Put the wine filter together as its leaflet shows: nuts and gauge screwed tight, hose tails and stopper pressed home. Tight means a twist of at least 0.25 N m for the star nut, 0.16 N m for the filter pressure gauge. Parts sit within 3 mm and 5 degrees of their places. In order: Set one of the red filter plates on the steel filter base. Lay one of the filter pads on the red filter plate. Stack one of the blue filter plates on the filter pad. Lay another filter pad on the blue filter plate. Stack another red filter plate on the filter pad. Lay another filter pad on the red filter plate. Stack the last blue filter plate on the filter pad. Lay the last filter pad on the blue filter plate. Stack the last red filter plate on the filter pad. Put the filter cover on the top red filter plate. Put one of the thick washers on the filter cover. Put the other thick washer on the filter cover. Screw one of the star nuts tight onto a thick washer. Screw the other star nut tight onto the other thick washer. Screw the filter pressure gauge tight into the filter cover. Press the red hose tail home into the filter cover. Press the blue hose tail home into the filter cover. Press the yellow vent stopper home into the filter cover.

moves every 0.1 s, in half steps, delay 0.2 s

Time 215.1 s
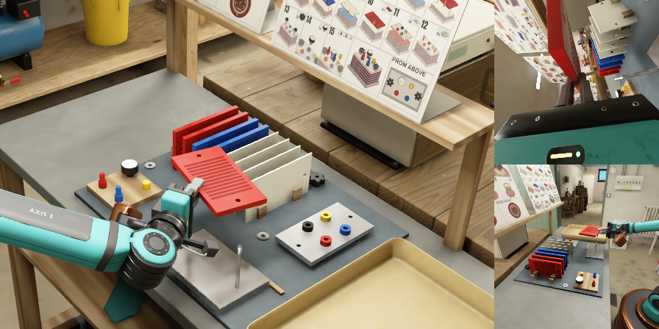C534 R487736572528500596499600500012

R502548451502482500500
R502528479502490502500
R503512493
hold
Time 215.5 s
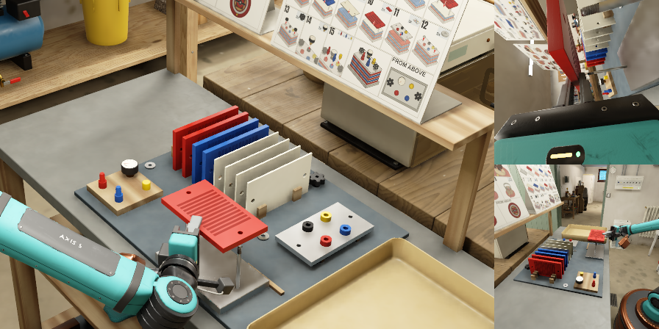C534 R487746561514500599500600500012

R500498500500500500500
hold
hold
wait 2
R496496501
